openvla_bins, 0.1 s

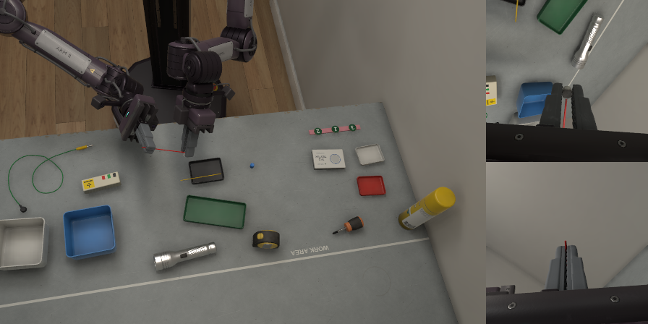R -213 -35 1003, 40 71 -58, -52 69 50, 1. L -133 -29 1063, -22 85 47, 53 51 -67, 11. Camera 1196, 11 -40 -91

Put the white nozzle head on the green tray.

127 128 127 128 128 128 0 128 128 128 128 128 128 0
